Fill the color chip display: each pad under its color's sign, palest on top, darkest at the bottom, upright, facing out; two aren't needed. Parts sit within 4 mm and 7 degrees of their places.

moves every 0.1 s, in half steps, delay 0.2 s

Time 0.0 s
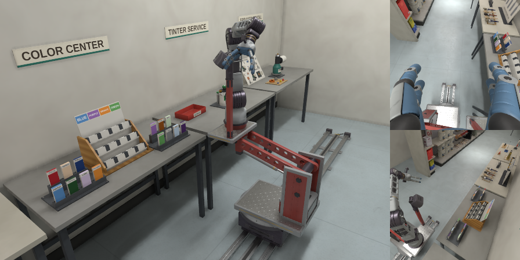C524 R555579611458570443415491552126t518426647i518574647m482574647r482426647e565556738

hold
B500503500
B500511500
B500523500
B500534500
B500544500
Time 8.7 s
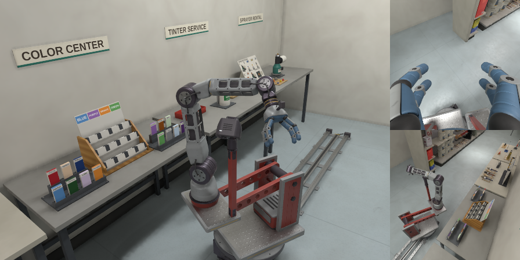C524 R582635510511570430402495480097t518443647i518556647m482556647r482444647e490607593

R399520467502534498500t500507500i500489500m500489500r500511500
R398520471502534498500t500508500i500489500m500489500r500511500
R396520473500534498500t500508500i500489500m500489500r500511500
R396522475500534498500t500508500i500495500m500495500r500505500
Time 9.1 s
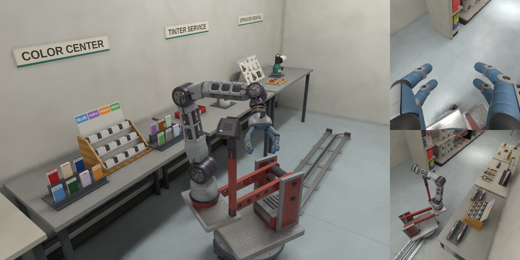C524 R560640502495571430400498506075t518451647i518542647m482542647r482458647e486608599

R397520477502532498500t500508500i500496500m500496500r500504500
R395520481502532498500t500508500
R394518486500532498500t500505500
R394520488500532498500t500501499i500497499m500497499r500502499
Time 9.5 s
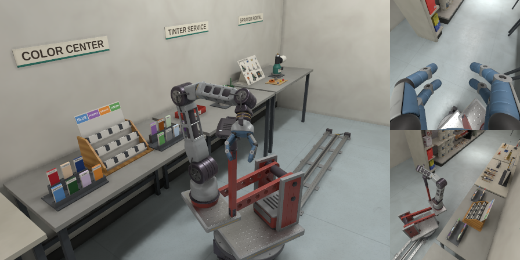C524 R537644497480572434404500529059t518461647i518536647m482536647r482464647e484609607

R393520490502532498500t500505499i500491498m500491498r500509498
R393520494502532498500t500502500i500500499m500500499r500500499
R394520496502530498500i500502500m500502500r500498500
R392518500500530498500r500496501
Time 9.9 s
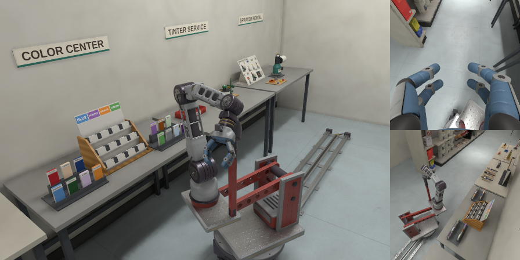C524 R513649495467573440414502551049t518466646i518531646m482531646r482469646e488611615

R393518502500530498500i500502501m500502501
R394518506502530498500
R394520508502530498500
R392520510502530500500
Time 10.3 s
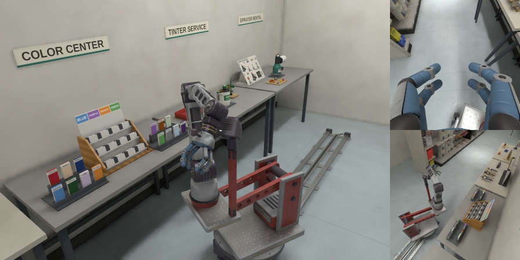C524 R490653496457574449427504568054t518465647i518535647m482535647r482465647e497611620

R393520512502530498500
R393518516502530498500
R394518520500530498500
R396518522500530500500
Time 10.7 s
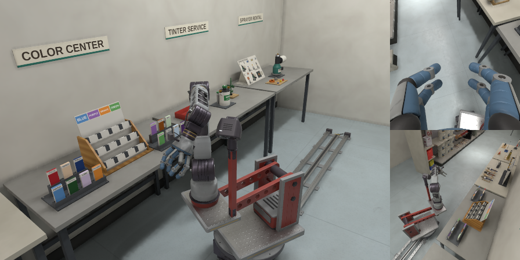C524 R469656499449576459442505581054t518465647i518535647m482535647r482465647e504611619

R395518524502530500500
R395518528502530498500
R396520532502530498500
R398520534502530498500
